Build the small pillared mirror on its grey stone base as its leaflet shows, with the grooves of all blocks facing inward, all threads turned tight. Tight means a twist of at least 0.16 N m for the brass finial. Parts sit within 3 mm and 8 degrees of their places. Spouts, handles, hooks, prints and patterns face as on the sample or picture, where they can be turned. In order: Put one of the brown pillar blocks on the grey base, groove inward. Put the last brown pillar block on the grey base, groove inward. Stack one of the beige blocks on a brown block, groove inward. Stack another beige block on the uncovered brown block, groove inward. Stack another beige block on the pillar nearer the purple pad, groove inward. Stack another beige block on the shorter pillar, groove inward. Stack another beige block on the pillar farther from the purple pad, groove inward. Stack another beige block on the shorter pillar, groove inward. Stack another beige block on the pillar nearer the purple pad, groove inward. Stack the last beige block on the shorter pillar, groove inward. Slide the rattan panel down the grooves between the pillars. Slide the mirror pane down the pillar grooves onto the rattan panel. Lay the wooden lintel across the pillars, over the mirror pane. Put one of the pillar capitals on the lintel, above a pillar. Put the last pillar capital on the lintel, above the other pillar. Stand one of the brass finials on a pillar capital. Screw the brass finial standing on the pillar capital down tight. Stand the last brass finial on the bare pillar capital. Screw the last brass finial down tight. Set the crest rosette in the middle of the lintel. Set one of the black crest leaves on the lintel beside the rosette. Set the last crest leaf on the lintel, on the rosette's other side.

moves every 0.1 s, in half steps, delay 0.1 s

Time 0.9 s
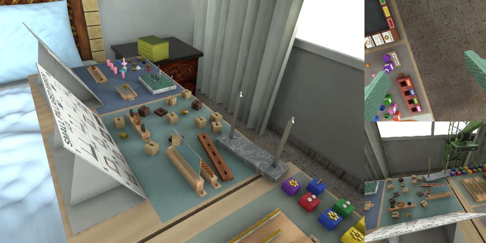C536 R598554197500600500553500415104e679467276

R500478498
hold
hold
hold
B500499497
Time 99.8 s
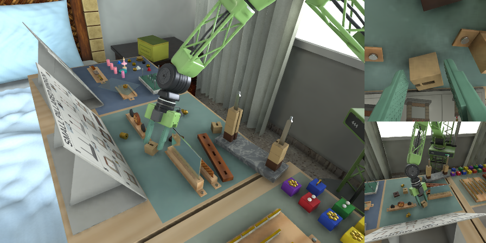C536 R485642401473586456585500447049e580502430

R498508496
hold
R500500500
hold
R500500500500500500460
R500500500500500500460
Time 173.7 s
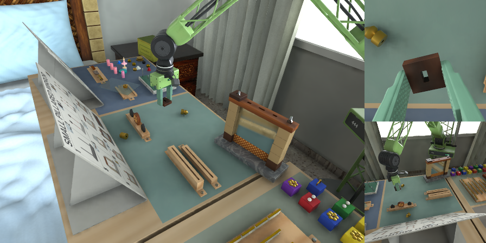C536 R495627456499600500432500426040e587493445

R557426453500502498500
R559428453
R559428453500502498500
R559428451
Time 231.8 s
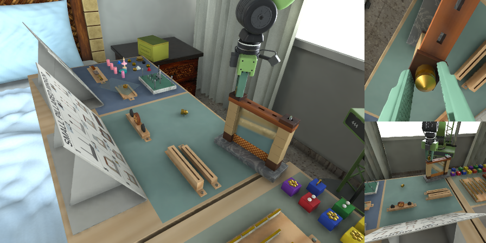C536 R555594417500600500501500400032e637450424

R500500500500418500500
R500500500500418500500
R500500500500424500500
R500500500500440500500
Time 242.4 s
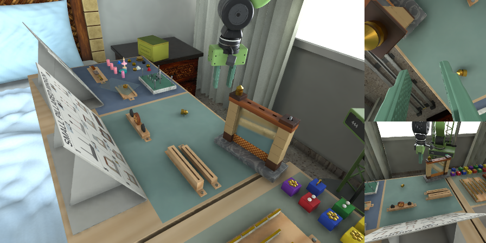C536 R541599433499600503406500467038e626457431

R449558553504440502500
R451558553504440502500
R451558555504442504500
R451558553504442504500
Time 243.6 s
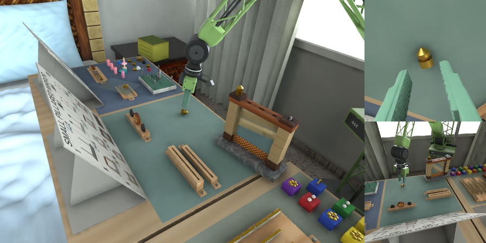C536 R513634461486599502486500401038e597483449

R498506500
hold
hold
R500508500
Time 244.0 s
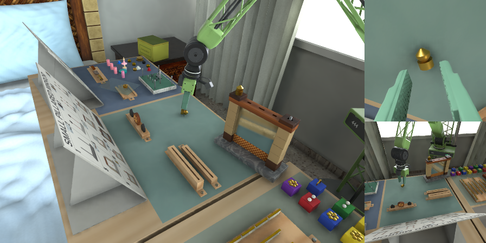C536 R513636461486599502486500401038e595484449

R498516500
R496530500498498500500
R494536502
R494534502
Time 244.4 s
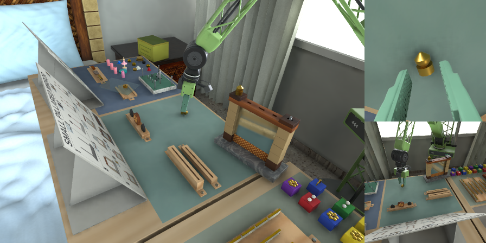C536 R512640461486599501487499401038e593487449

R496526500
R498520500
R498516500
R498508500
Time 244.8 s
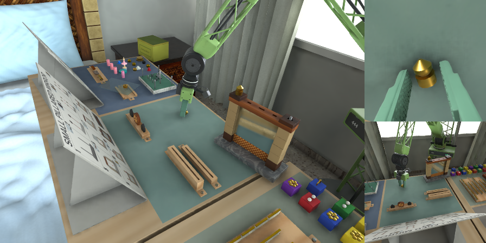C536 R511646461486599501487499401038e589491450

hold
hold
R500500500500500500462
hold
hold
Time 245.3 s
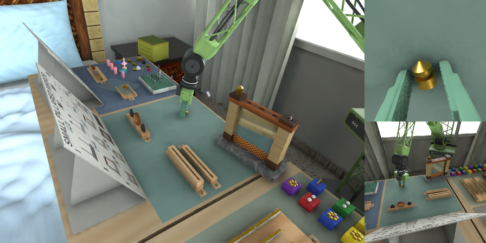C536 R511647461486599501487499401029e589492450

hold
hold
hold
hold
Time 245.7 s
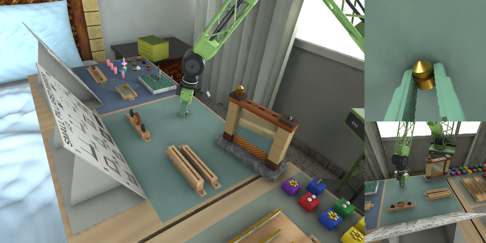C536 R511647461486599501487499401023e589492450

hold
R500488500
R502470500
R506444496500500498500
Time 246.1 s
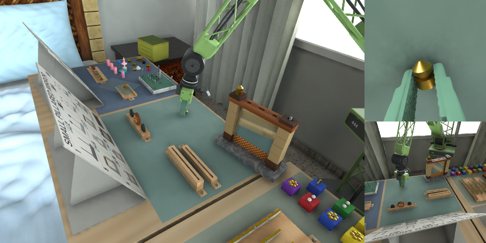C536 R511644461486599501487499401023e591490450

R512426488500504494500
R528416474498512484500
R542412463496522472500
R547414455492528466500
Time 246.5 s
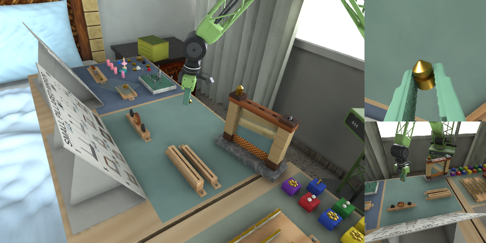C536 R517626456498600500478500402023e599480446

R551416451487530462500
R553414449485532462500
R555416445486534464500
R557416443484534466500
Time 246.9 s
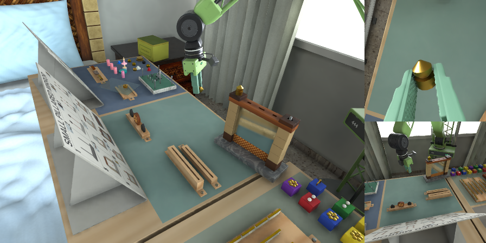C536 R529607445522597489455500411023e605474443

R557418439480532468500
R559424437478532470500
R561428433476534470500
R565434429474534470500
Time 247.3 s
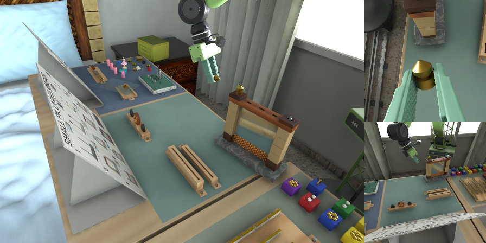C536 R542590431537587467434499424023e612468442

R567442425472532472500
R569452421470532472500
R571462417466532472500
R571476415462532475500
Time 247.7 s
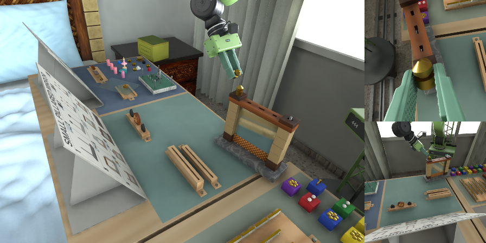C536 R557579414542568440418500442023e619462442

R571486415458532477500
R569496417456532477500
R565504421454530479500
R559514425452528481500
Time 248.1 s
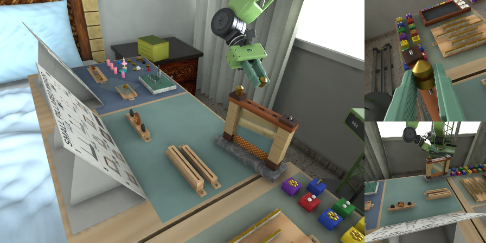C536 R572578396534538414407499463023e620462442

R557520429452526483500
R553526435460520487500
R547528443470514492500
R535524460484508496500
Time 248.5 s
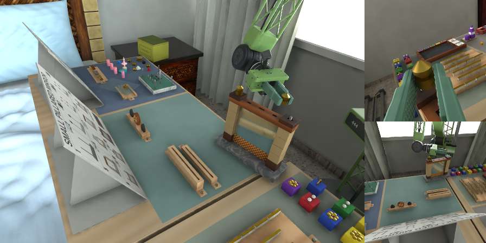C536 R584583381522507403402500478023e610470440

R524516476494502498500
R512508488
hold
hold
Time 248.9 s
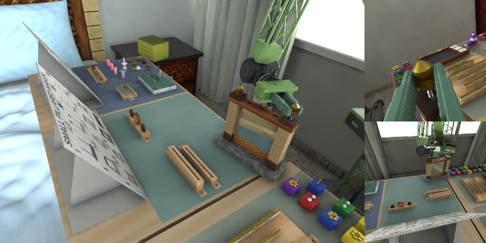C536 R587585378521505402402500479023e607471438

hold
R500504500502500500500
R500510500504500502500
R500512500506500502500
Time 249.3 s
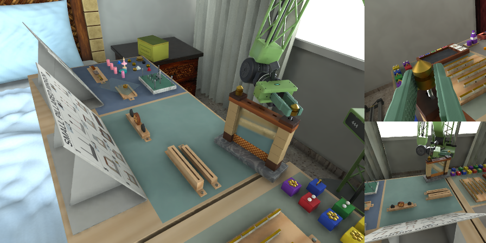C536 R587586378521506402402499479023e607471438

R500512498506500500500
R502510498
R500510500
R500510502
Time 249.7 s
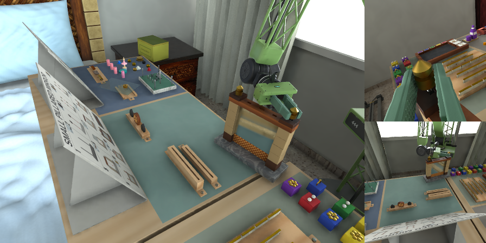C536 R587588378521509403402500479023e607472438

R500496500
hold
hold
hold
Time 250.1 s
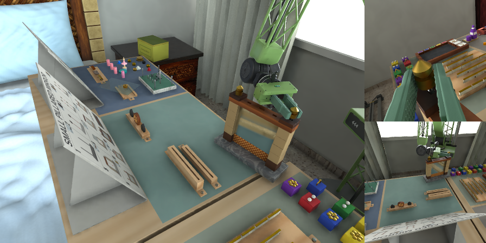C536 R587588378521509403402500479023e607472438

hold
hold
R500502500
R500504500
R500506500502500502500
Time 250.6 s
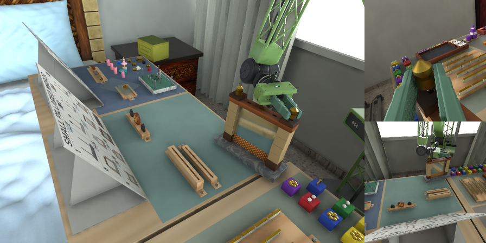C536 R587588378521509403402500479023e607472438

R500504500
R500504500
hold
R500502500
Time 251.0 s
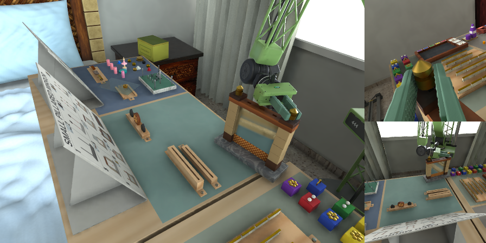C536 R587589378521510403402499479023e606472438

hold
hold
R500500500500500500511
hold
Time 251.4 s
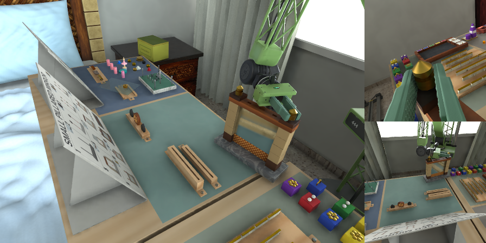C536 R587589378521510403402499479023e606472438

hold
hold
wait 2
R500500500504502500500
R500500500510502502500
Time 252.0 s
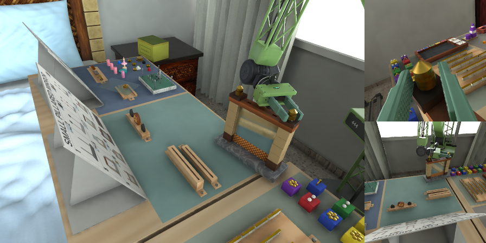C536 R587589378521510403402500479034e607472438

R500500500518500504500
R500502500524500506500
R500504502530500508500
R500504502534500508500
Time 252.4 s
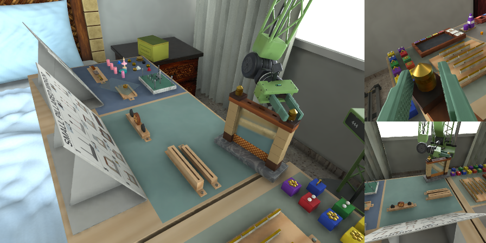C536 R587590378520522404402500480034e613467436

R500504502536500508500
R500504502536500508500
R498504504534500508500
R498504504534500508500
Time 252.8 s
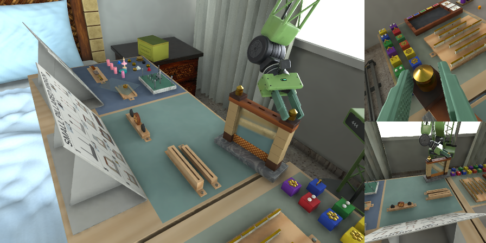C536 R587591379517550415402499480034e629455431

R500504504536500508500
R500504506536500508500
R498504506534500508500
R498506506534500508500
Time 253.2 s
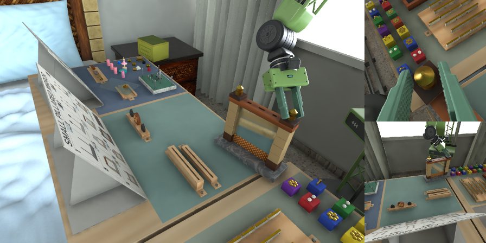C536 R586592380514571431402500479034e641448426

R500506504536500508500
R500506506536500508500
R498504506534502508500
R498504506534500508500
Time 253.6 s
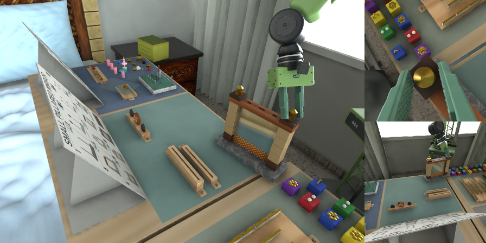C536 R586593381510587453402500479034e649444420

R498504506536500508500
R498504506536500508500
R500504506534500508500
R500502506534500508500
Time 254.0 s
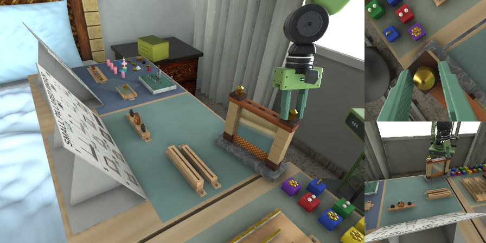C536 R586594382505596474402500479034e654443415

R498502504530500506500
R498502504524500506500
R498502504518502504500
R500500502510502502500
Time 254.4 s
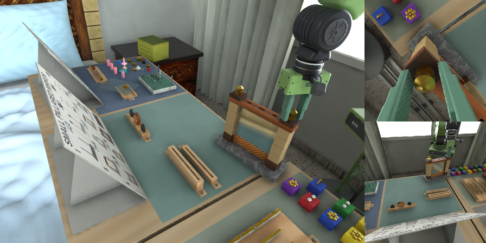C536 R585594383500600497402499479034e656442408

R500502500504500500500
hold
hold
hold
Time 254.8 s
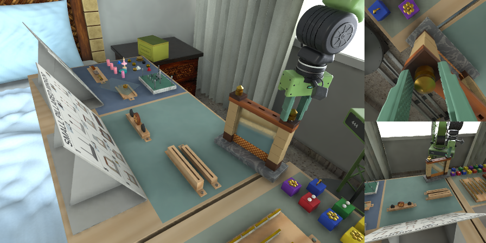C536 R585594383500600500402500480034e656443408

R500500500500484500500
R500500500500466500500
R500500500500444500500
R500500500500428500500
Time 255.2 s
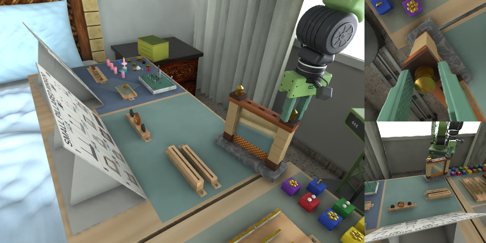C536 R585594383499600500410500456034e656443408

R500500500500420500500
R500500500500420500500
R500500500500420500500
R500500500502418500500
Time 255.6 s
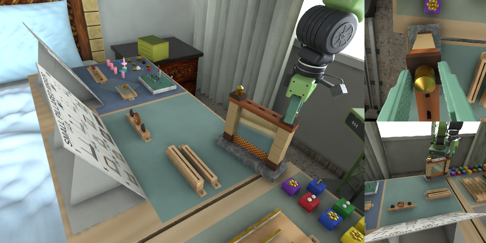C536 R585594383499600500452500412034e656443408

R500500500502418500500
R500500500500418500500
R500500502500420500500
R500500500500420500500
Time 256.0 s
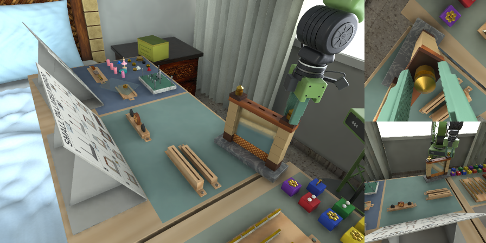C536 R585594384499600500512500401034e656443408

R500500500500418498500
R500500500502418498500
R500500500502420500500
R500500500500420500500
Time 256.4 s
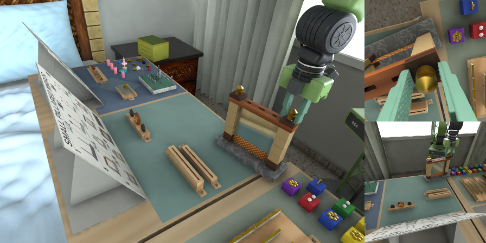C536 R585594383500600501568501427034e656443408

R500500500500418500500
R500500500500418500500
R500500500500418500500
R500500500500420500500
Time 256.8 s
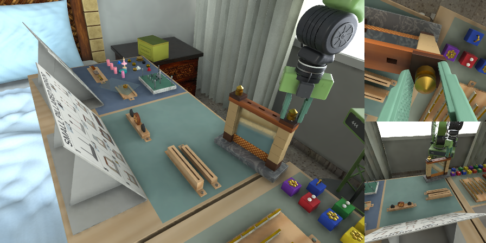C536 R585594384500600500598501480034e656443408

R500500500500420500500
R500500500500418500500
R500500500500418500500
R500500500502420500500
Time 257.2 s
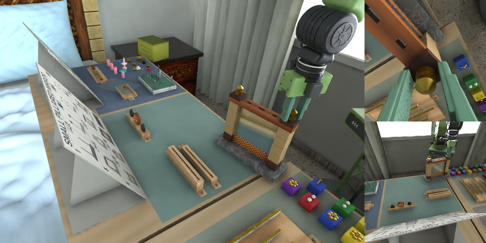C536 R585594383500600500591500541034e656443408

R500500500502420500500
R500500500500418500500
R500500500500418500500
R500500500500418500500
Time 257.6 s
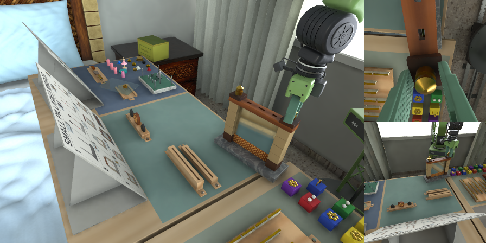C536 R585594384499600500550500587034e656443408

R500500500500420500500
R500500500500422500500
R502500500500438500500
R500500500500458500500
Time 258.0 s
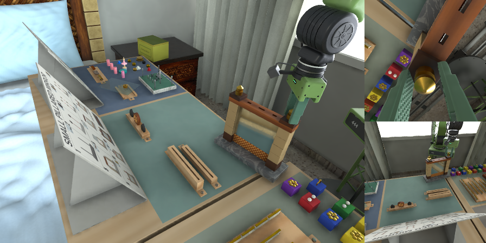C536 R585594383499600500496500600034e656443408

R500500500500478500500
hold
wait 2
R500500500500500500486
hold
